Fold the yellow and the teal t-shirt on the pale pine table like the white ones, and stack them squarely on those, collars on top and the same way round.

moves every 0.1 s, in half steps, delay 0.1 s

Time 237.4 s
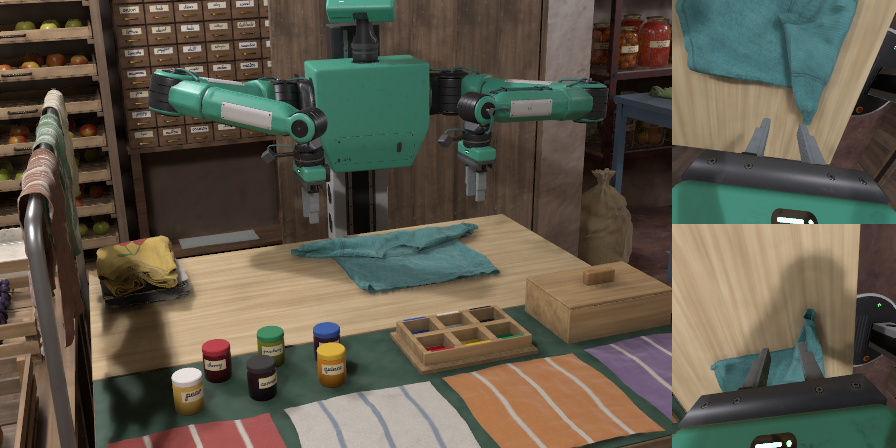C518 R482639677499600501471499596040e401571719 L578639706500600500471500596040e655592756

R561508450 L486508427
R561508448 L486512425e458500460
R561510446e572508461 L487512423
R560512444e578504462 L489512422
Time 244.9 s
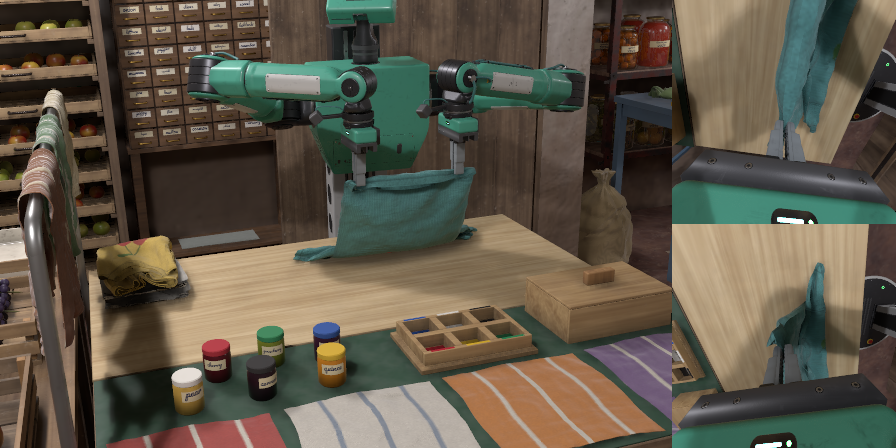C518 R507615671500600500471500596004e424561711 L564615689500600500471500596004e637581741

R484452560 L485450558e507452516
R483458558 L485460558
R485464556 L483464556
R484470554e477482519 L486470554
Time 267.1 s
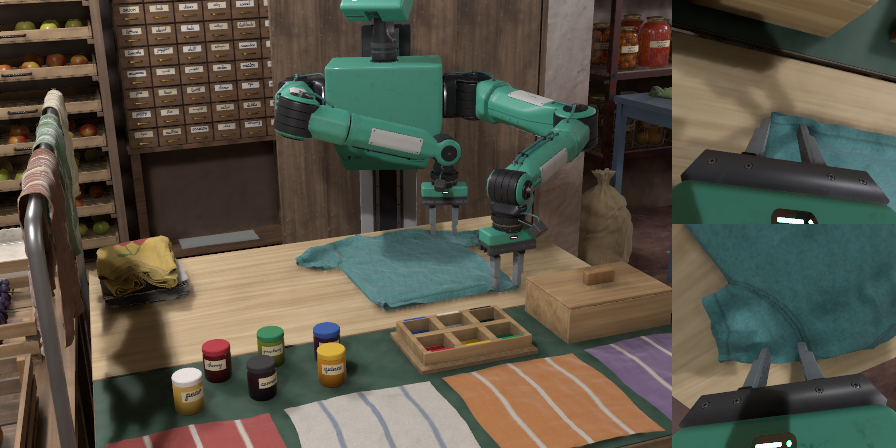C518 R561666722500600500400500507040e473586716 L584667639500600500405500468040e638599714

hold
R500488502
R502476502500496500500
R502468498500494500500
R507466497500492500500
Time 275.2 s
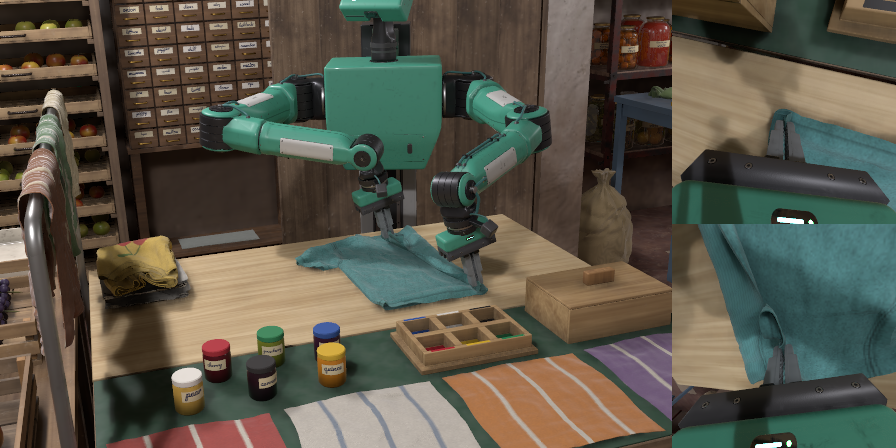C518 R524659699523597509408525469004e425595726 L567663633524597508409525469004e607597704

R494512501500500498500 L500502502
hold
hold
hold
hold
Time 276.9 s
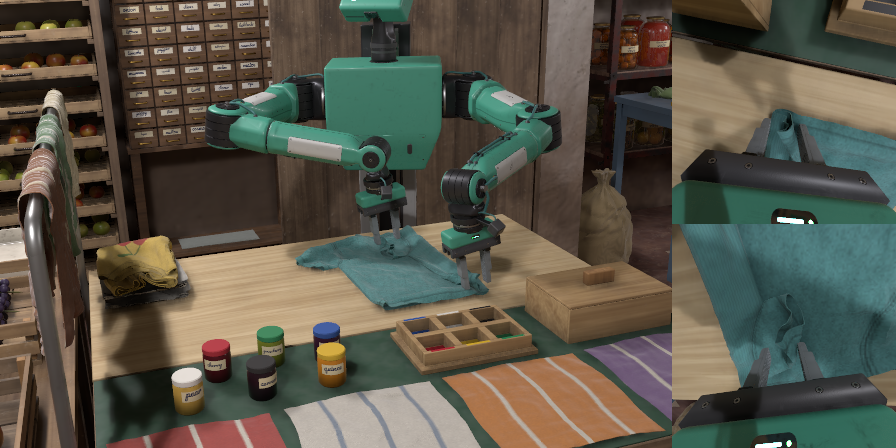C518 R524660699507600503406508468040e434589722 L567663633508600503406508468040e619598707

R498500502489500528500 L495498503490500535500
R496502501489500528500 L496500501490500535500
R494502499490500526500 L496500501491500533500
R494502501493500523500 L492496500489500528500e537514517
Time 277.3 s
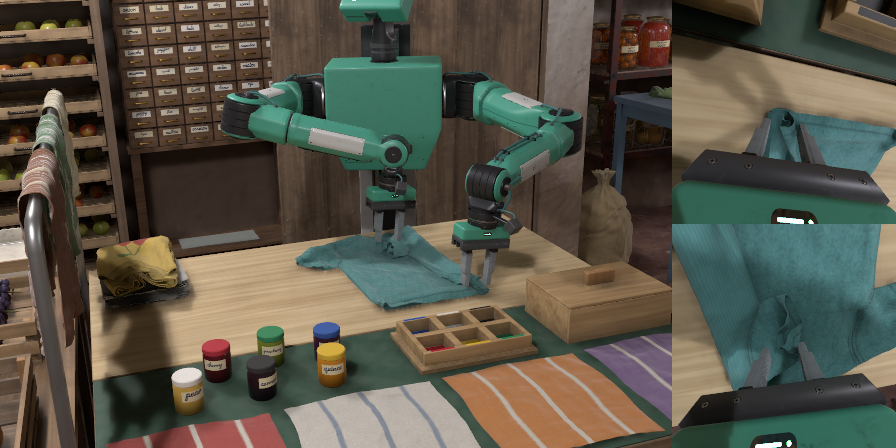C518 R524661699486599495406485468040e445584719 L567662633484598494407483469040e632602712

R486502499494500519500 L486496499493500521500e518514510
R471500493 L471496493495500511500e487512495
R453502489499500504500 L456500488e462506485
R440500484 L444498485
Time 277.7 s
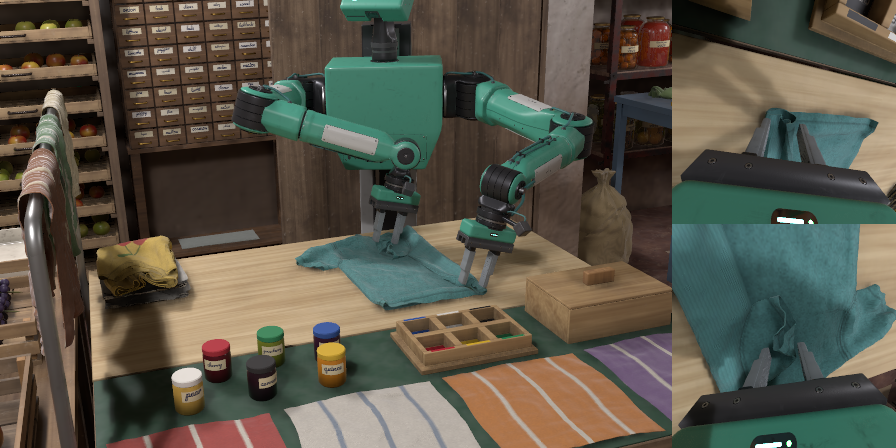C518 R520661698476597491409474469040e445582719 L563662632471595490410469470040e632604712

R440500482e454492514 L444496485
R454494485501500496500 L459492491501498496500
R470486489502498492500 L475486494504498491500
R481470492505496489500 L488470499506498485500
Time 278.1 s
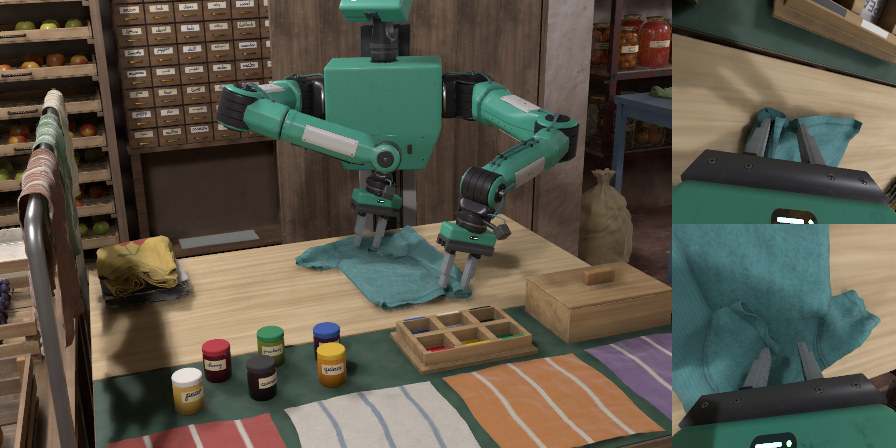C518 R510661694476597492408475469040e438581722 L554662629472596490410470469040e624603709

R489458493506496485500 L494458501506496481500
R501458486506494481500 L506460501507494477500
R510468476507492479500 L517468498508492475500
R518476457509492479500 L533478491508490475500
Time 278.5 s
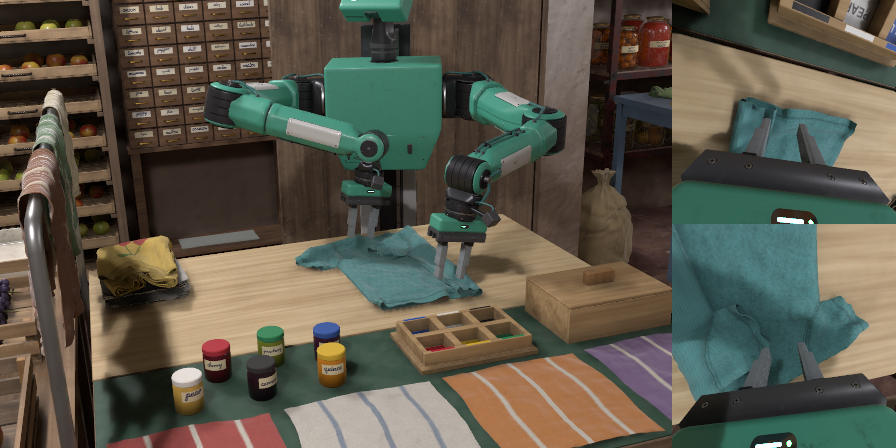C518 R508654692487599495407486465040e430579725 L552655628485599495408484466040e616598706

R522482450508492481500 L540482488507490477500
R516488465505494487500 L528488494505494487500
L510492500
hold
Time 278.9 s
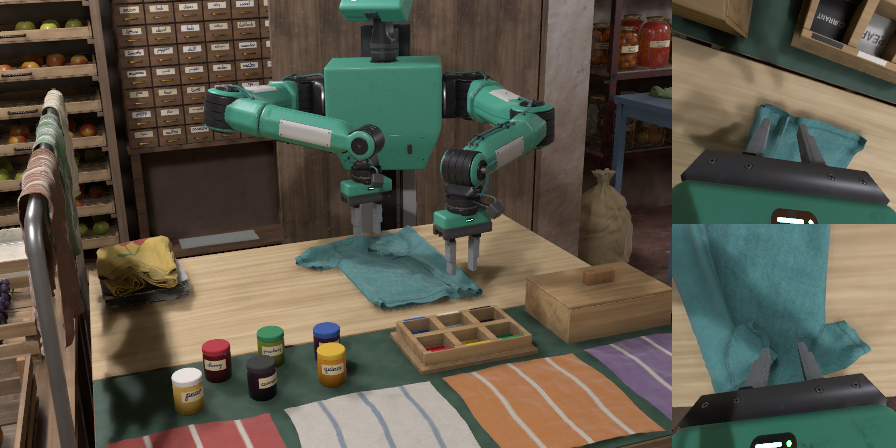C518 R511651683500600500409501459040e429583724 L559652626500600500409500459040e610594705

R500498502
B500499499
B504491494
B511478486
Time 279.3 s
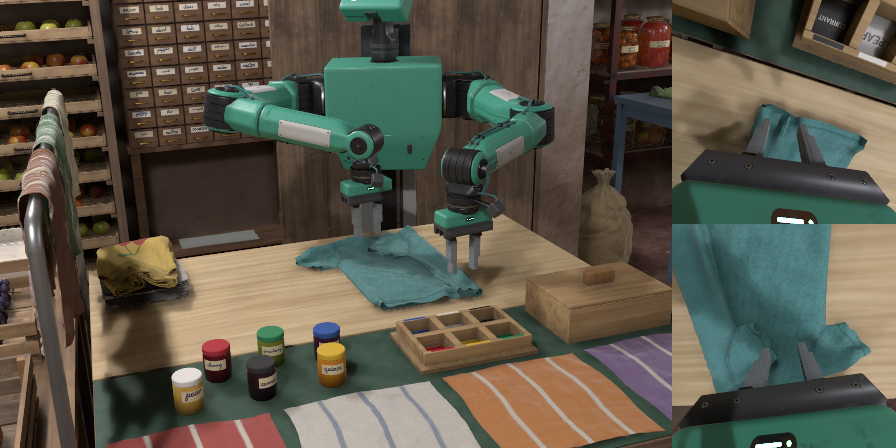C518 R511650683500600500409500459040e429582725 L559652626500600500409500460040e609594705

L494498501500500498500 B517464478
B519458474
B518459474
B514470481
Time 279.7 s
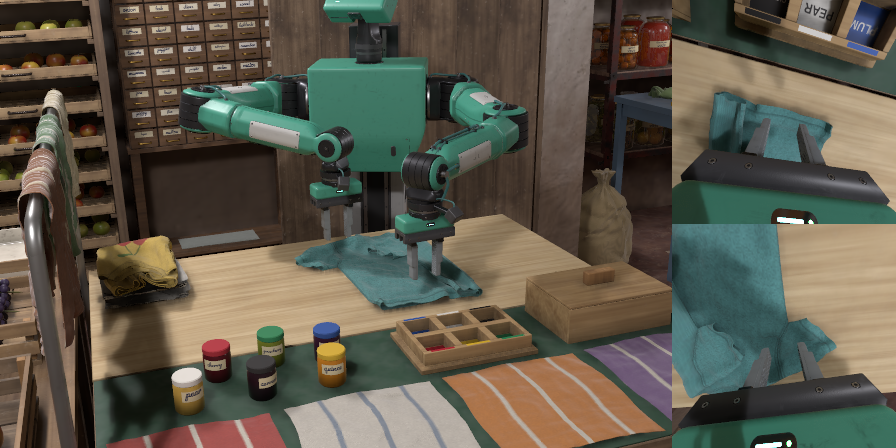C518 R485651679501600500406501466040e404583727 L529652619500600500406500466040e582594693

B507486490
hold
hold
hold
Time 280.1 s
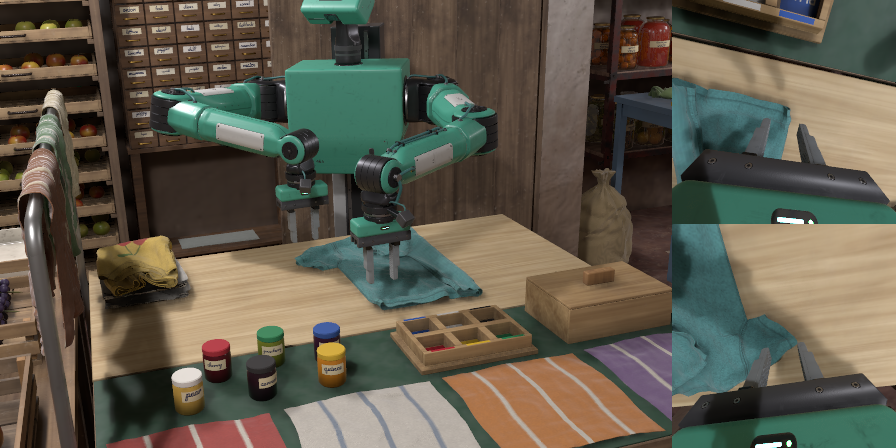C518 R477650679500600500405500468040e399582727 L519652618500600500405500468040e577594691

L491500502
hold
hold
hold
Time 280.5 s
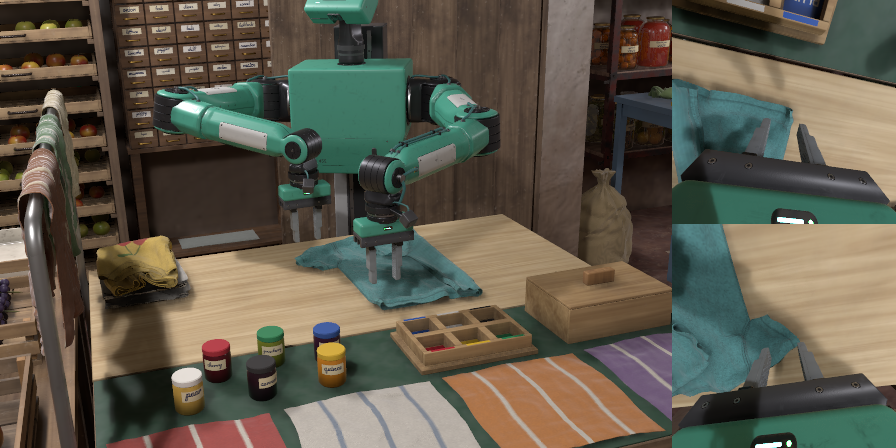C518 R476651679501600500405501468040e399583728 L518652618500600500405500468040e576594691

R502508502 L501506504
R502518502 L499516506
R501530504 L498526508
R501534506 L500530508
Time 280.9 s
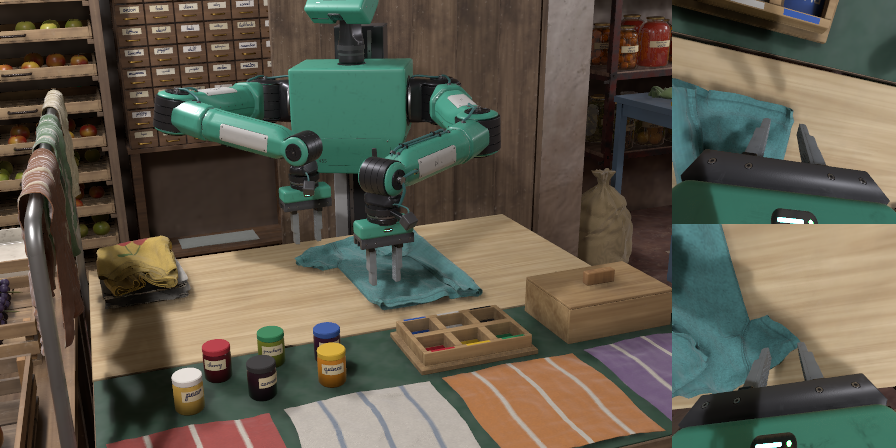C518 R476653679500600500405500468040e399585727 L518654618500600500405500468040e576596691

R500536508 L500532508
R498536510 L501532506
R497532512 L501528504
R497528514 L501524504
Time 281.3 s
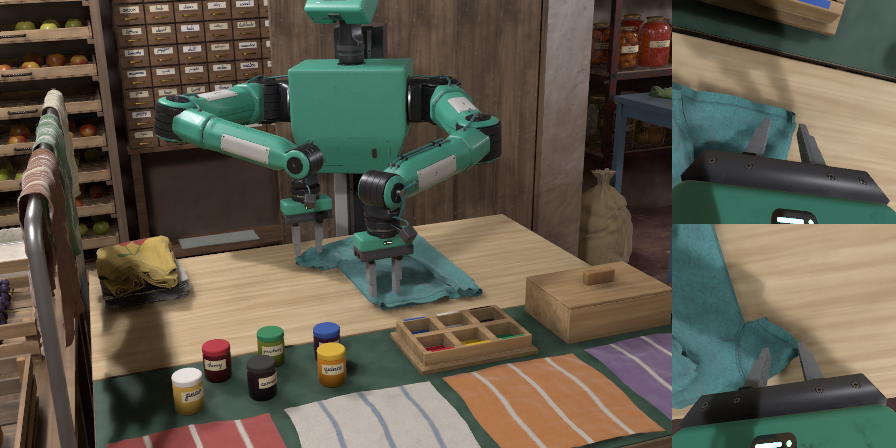C518 R476661680500600500405500468040e399589727 L518661619500600500405500468040e577599691

R497520512 L499518504
R496512509 L499512504
R497504505 L500504502
hold
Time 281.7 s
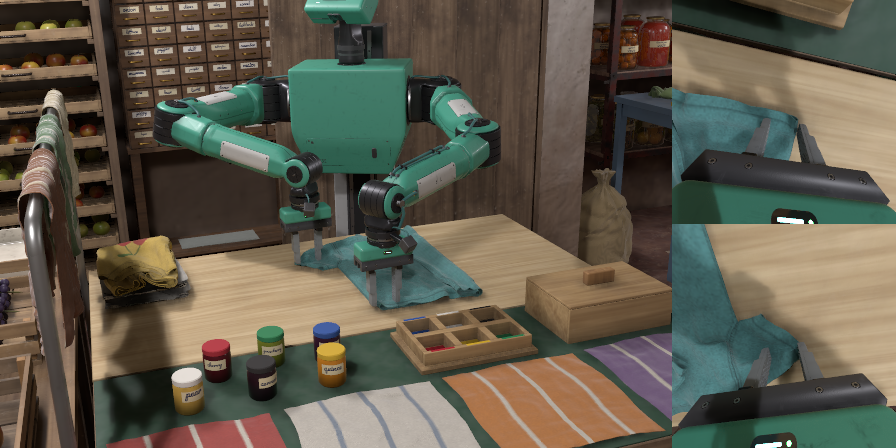C518 R476665682500600500405500468040e398590727 L518665619500600500405500468040e576601692

hold
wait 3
L499498504
hold
hold
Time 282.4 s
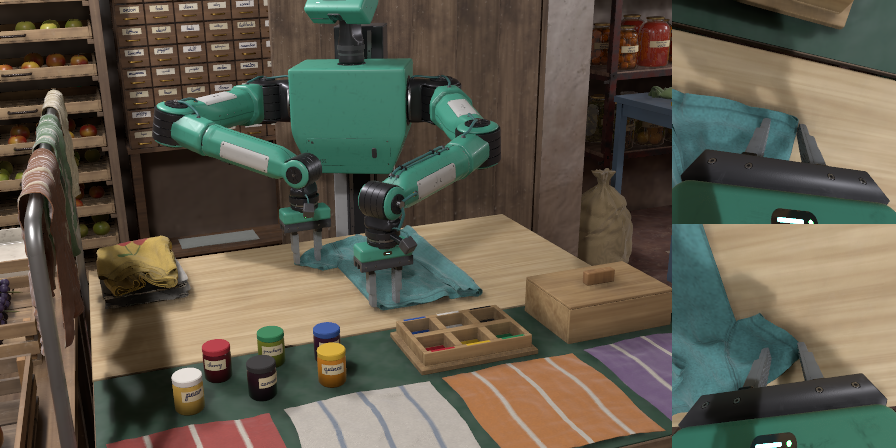C518 R475665682500600500405500468040e398590728 L518666619500600500405500468040e576601692

hold
R502500502 L500498502
R502502502 L500500502
R500504502 L500504502
R500506502 L500506502
R500506502 L499504504
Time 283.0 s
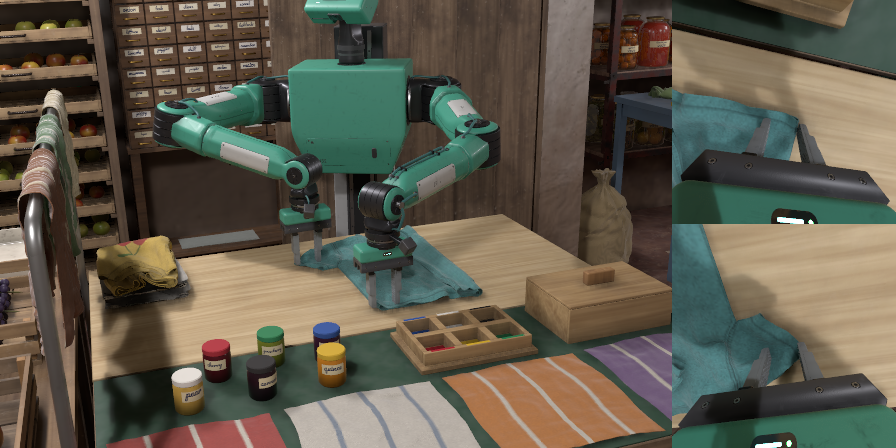C518 R476666682500600500405500468040e398591727 L518666619500600500405500468040e576601692

R500504502 L499504504
R500504502 L502504502
L502504502
hold
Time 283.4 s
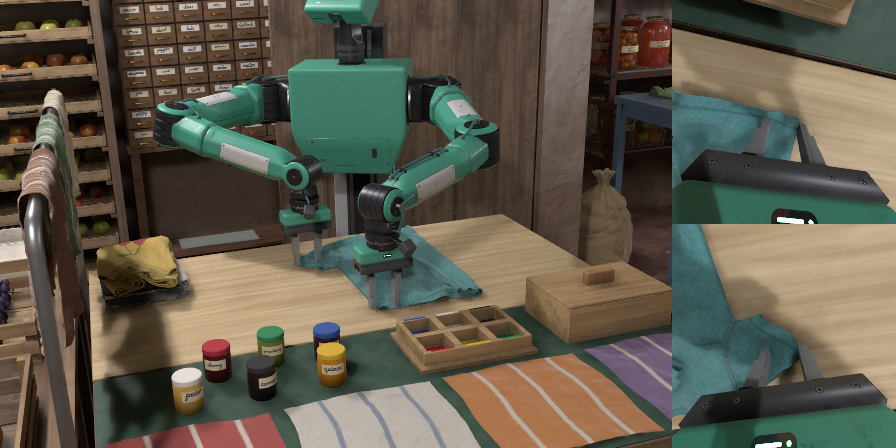C518 R476667682500600500405500468040e398591727 L518667619500600500405500468040e576602692

R500506502 L500506502
hold
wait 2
R502506502500500500490 L502506502500500500490
R507504504500500500490 L507504506500500502490
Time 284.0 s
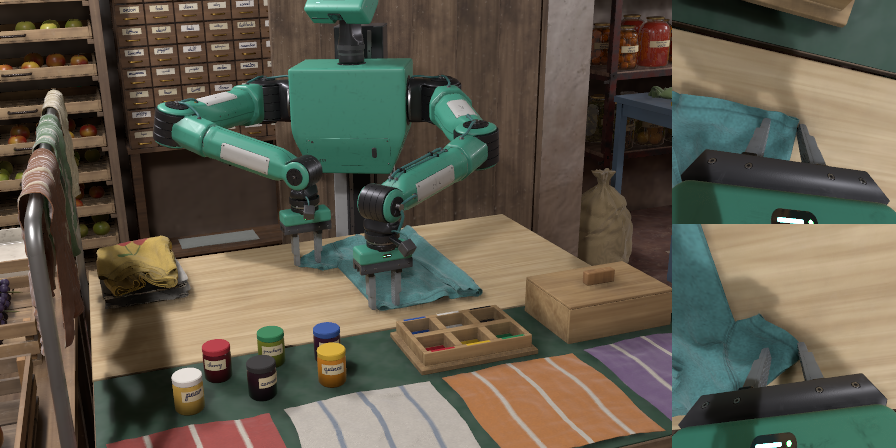C518 R476667682500600500405500468039e398591727 L518667619500600500405500468040e575602692

R515504507500500500490 L515504507500500502490
R519504508500500500490 L519506508500500500490
R519504508500500500490 L521506509500500500490
R513504507502500500490 L513504507500500500490
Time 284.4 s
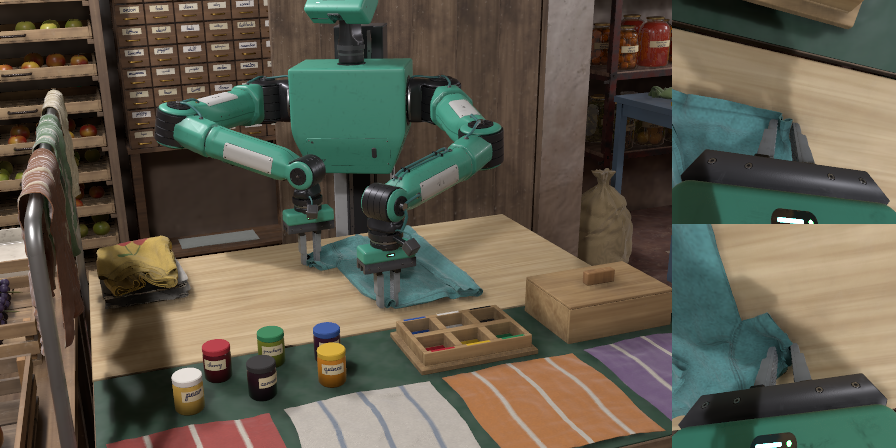C518 R478667683500600499405500468020e399591727 L520667620500600500405500468019e579602692

R505504505502500500494 L507504504500498500492
R502504502500500500495 L502506502500500500495
hold
L502504502502500500500
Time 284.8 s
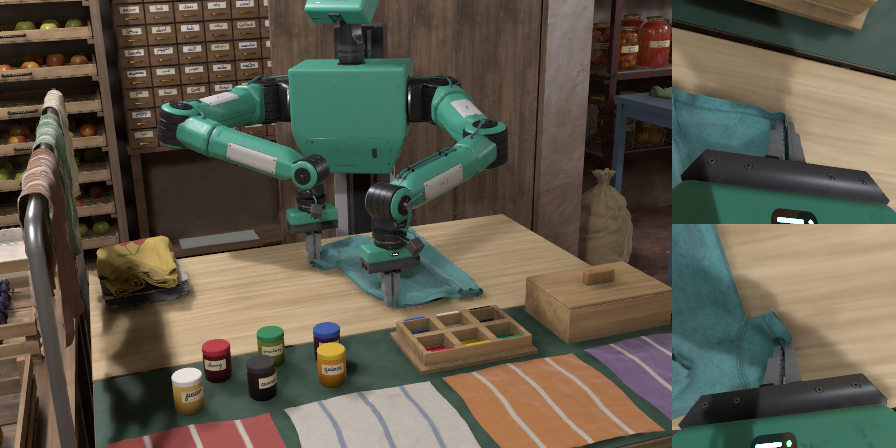C518 R479667683500600500405499468004e401591726 L522667621500600499405500468004e581602692

hold
hold
R500506502 L501506504500500500490
hold
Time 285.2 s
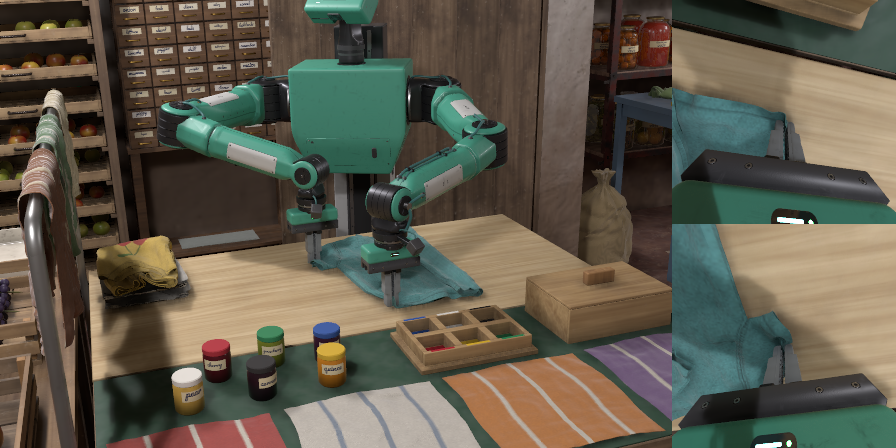C518 R479667683500600500405499468004e401591726 L522667621500600500405500468004e580602692

hold
hold
R503494503 L502502502
R507480504 L502498502500500502500
R511468507500498502500 L503492503499500504500
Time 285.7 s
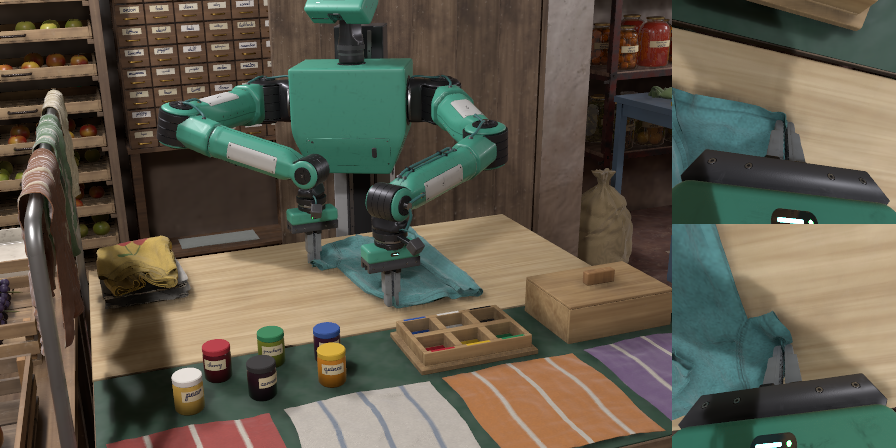C518 R480666683500600500405500468004e401590726 L522667621500600500405500468004e581602692

R513462507 L505488503
R517460508499500504500 L505484505499500504500
R519458508 L505484505499500504500
R524456510499500504500 L507484504499498504500
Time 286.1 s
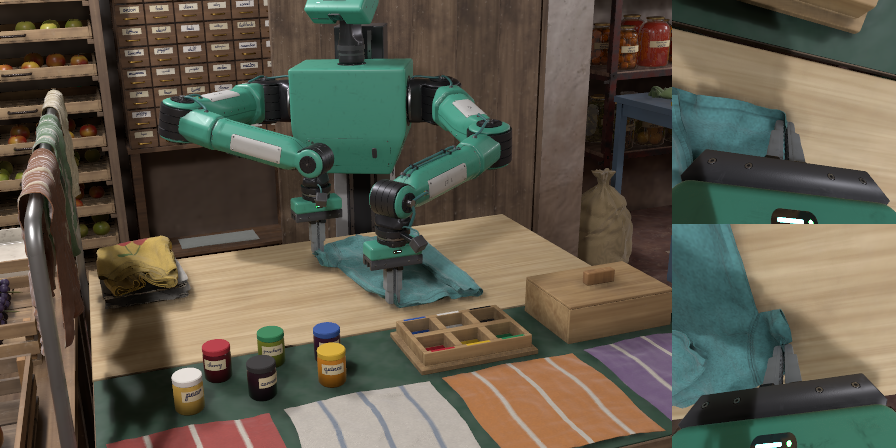C518 R483658685497600499405497468004e403586725 L523665621497600499405497468004e584601693

R528454511499500504500 L507484504499498506500
R534456514499500504500 L507482504497500505500
R536458514499500504500 L509484504497500505500
R543462518499500506500 L509484504499500506500
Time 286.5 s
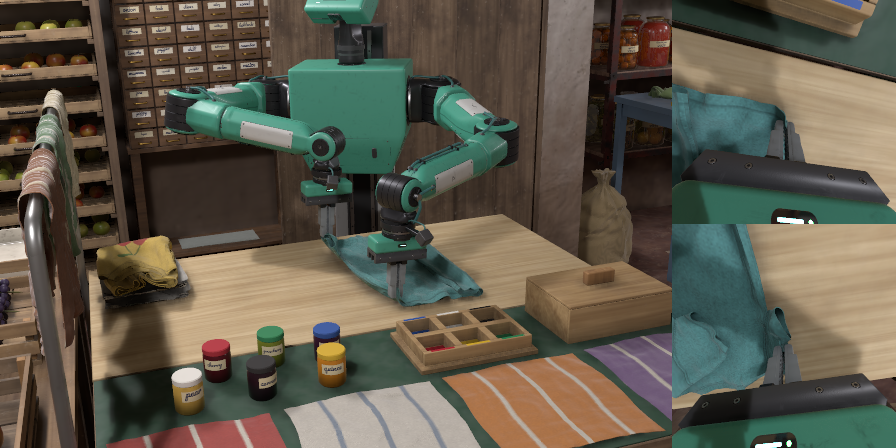C518 R489649687495600499406495468004e409580723 L524662621494600498406493467004e589601693

R545466518499500506500 L511486505499500506500
R551470520497500503500 L513486505499500506500
R553476520497500503500 L513488507499500506500
R553484520499500506500 L513492507497500505500
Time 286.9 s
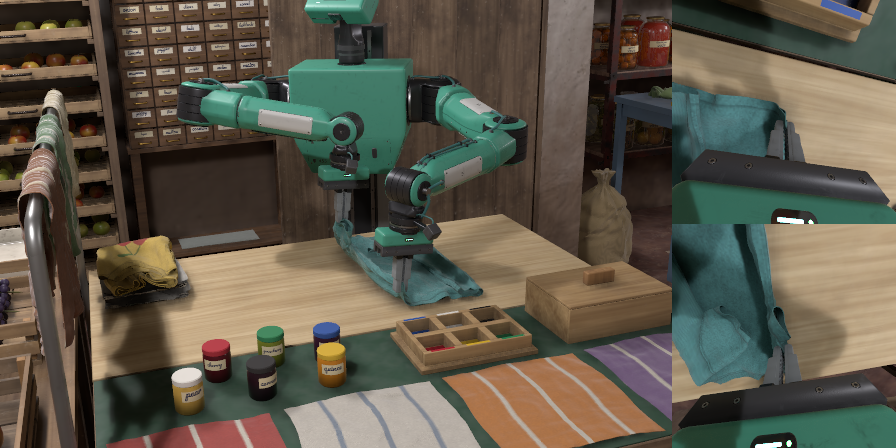C518 R499643690492600497406491468004e419576721 L527659622490599497406489467004e594600694

R555492521499500506500e556486488 L511496507497500505500
R554498523 L513498505499500506500
R553504520497500503500 L513498505499500506500
R549510519497500505500 L511500505499500506500
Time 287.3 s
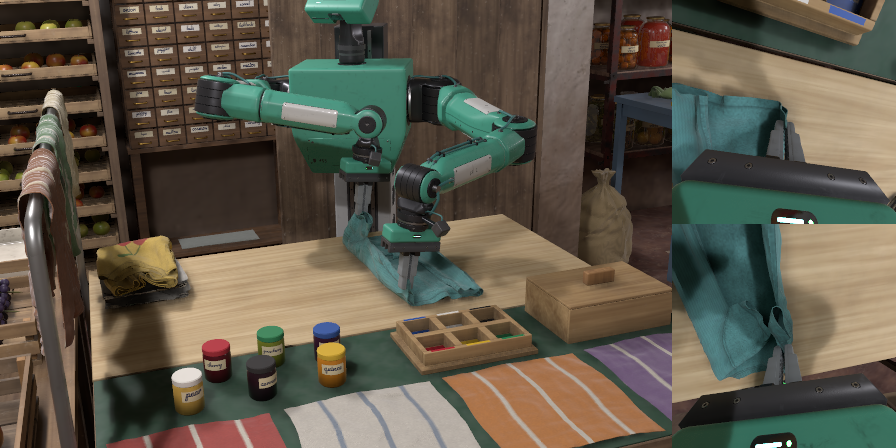C518 R511641694488599497406488468004e431574718 L530658623486599495407485468004e599601696

R547516519 L511502507499500506500
R543522518499500504500 L509504506499500506500
R537528517499500504500 L509506504497500505500
R533530516497500503500 L507506504497500505500
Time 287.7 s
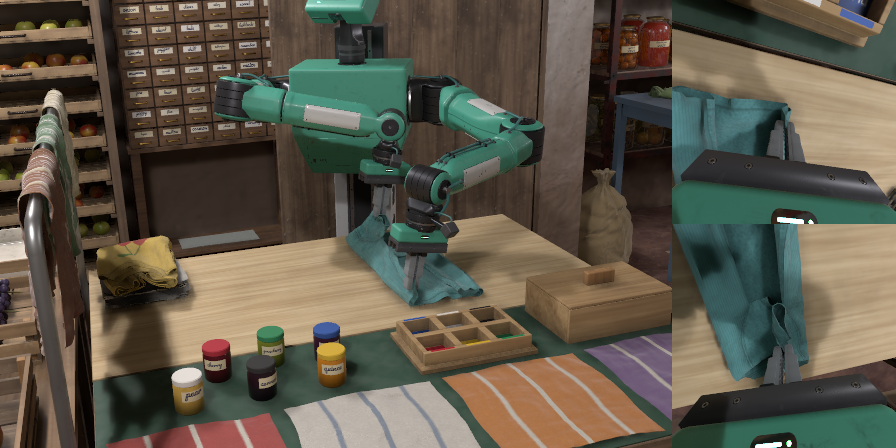C518 R520645697485599495407484468004e439575717 L532659623482598494407481468004e602602697

R530532513497500503500 L505506505499500506500
R524530512497500503500 L505506503499500504500
R518530510499498504500 L505506503499500504500
R515530507 L503506503499500504500
